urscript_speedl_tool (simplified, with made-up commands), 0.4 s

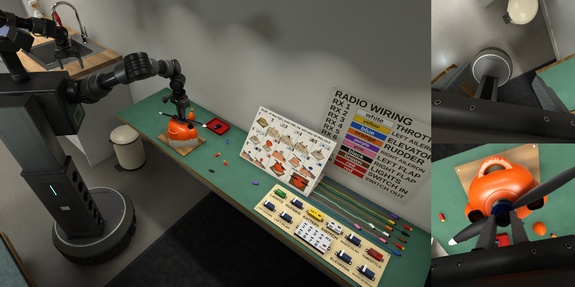R -186 939 1212, 1 100 -1, -72 1 69, 24. L -877 823 1540, 0 100 0, 100 0 9, 110. Base. Camera 1113, 0 69 72, 100 0 0

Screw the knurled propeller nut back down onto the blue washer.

right: speedl(in_tool([0.001, -0.001, -0.019, 0.00, 0.00, 0.44]), a=5)
right: rq_move(171)
left: speedl(in_tool([0.000, 0.000, 0.000, 0.00, 0.00, 0.00]), a=5)
left: rq_move(0)
set_base([0.000, 0.000, 0.000])
